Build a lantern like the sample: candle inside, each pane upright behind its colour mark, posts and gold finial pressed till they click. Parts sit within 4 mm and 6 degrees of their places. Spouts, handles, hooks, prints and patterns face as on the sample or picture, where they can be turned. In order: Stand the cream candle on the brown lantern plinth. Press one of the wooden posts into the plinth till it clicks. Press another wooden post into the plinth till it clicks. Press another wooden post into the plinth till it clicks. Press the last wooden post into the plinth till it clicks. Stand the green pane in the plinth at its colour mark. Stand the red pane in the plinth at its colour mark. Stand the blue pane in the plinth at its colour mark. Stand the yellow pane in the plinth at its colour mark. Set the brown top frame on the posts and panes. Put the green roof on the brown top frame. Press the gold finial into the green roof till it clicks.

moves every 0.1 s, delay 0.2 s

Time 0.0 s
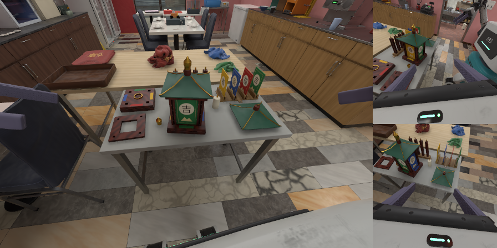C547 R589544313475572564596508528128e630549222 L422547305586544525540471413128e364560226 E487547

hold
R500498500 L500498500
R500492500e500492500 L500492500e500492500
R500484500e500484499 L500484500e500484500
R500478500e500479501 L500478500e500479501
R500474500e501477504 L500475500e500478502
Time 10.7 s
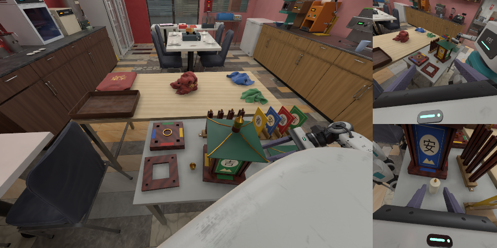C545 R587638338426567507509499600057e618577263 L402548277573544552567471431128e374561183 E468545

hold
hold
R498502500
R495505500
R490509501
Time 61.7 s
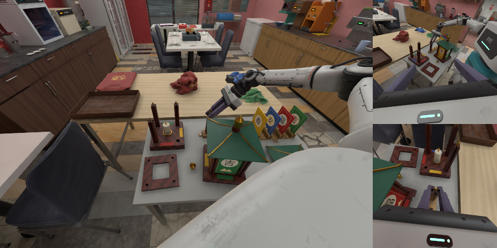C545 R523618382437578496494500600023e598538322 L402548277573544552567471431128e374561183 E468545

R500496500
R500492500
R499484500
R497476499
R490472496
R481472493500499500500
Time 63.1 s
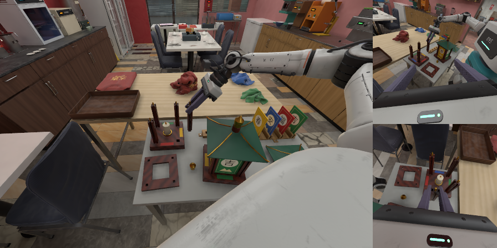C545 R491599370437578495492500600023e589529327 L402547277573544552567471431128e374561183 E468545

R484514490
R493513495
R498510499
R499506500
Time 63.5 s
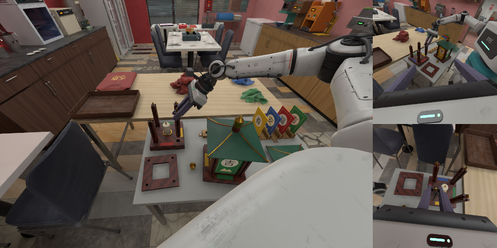C545 R481604364437578495493500600023e585530330 L402547276573544552567471431128e374561183 E468545

R500502500
hold
hold
hold
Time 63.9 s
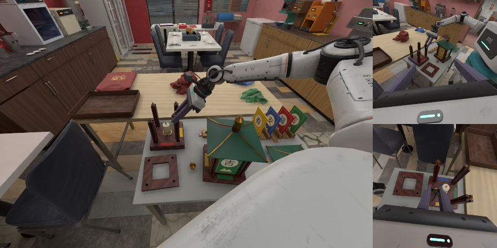C545 R480607364437578495492500600023e584531330 L402547277573544552567471431128e374561183 E468545

hold
R500502500
R500505500
R500509500
R501512499500500499500
R501514499
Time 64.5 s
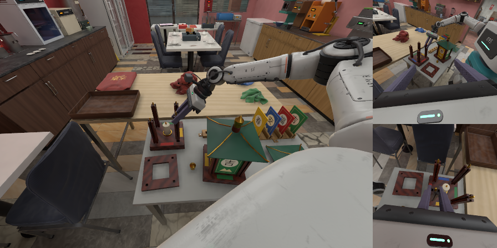C545 R480608364437578495492500600023e584531330 L402547277573544552567471431128e374561183 E468545

R500514500
R500514501
R500513500
R501516500
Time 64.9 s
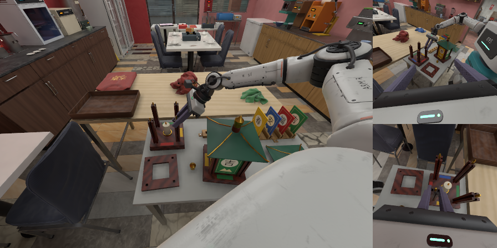C545 R480614364438578495492500600023e582533331 L402547277573544552567471431128e374561183 E468545

R501518500
hold
hold
R500513500e495498502
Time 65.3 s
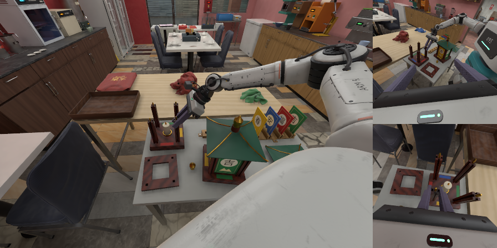C545 R480614364437577495492500600023e582534332 L402548277573543553567471431128e374561184 E468545

R500508500e497496501
R500503500
R500498500
hold
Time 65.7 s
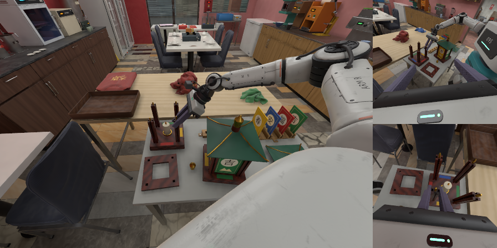C545 R480614364437577495492500600023e582533331 L402547277573544552567471431128e374561183 E468545

R500497500
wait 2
R500498500500500499517
R500499500
hold
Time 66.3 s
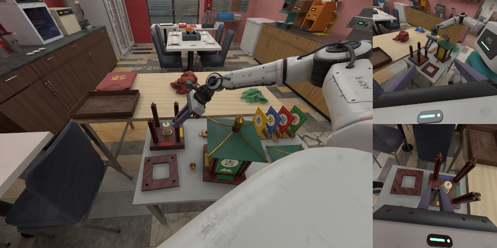C545 R480614363437577495492500600023e583533331 L402547276573544552567471431128e374560183 E468545

R501501500
hold
hold
hold
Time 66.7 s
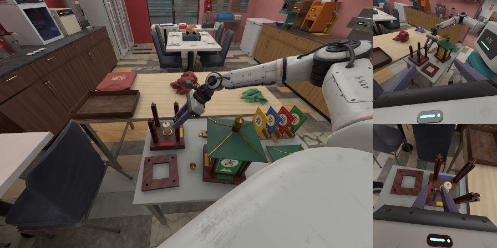C545 R480613364437578495492500600040e582532331 L402547277573544552567471431128e374561183 E468545

hold
R502498500500500500488
R505494500
R510488501
R515483502
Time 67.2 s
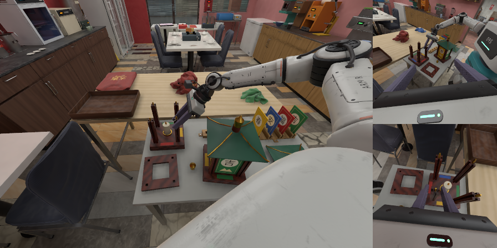C545 R481613364438578495492500600040e583532331 L402547276573544552567471431128e374560183 E468545

R521479504500502500500
R527477507500505499500e525502485
R533477514501509499500e527502482
R537479518501512498500e526503481
